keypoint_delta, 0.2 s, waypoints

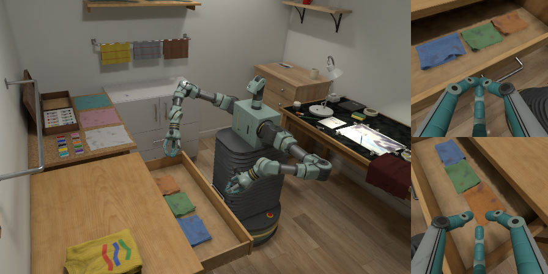R -156 984 1468, -5 73 -68, -84 34 43, 26, tips 0 -21 147, 18 11 147, -18 10 147. L 162 1016 1197, -72 70 1, -33 -36 87, 0, tips 0 7 147, 6 -4 148, -7 -4 148. Base. Camera 1822, 2 50 86, 100 -4 0

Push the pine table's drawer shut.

R499500500505499498497502502t500499500i500500500m500500500 L526573490489489477492490479t500495498i494504497m506503497 B500500500
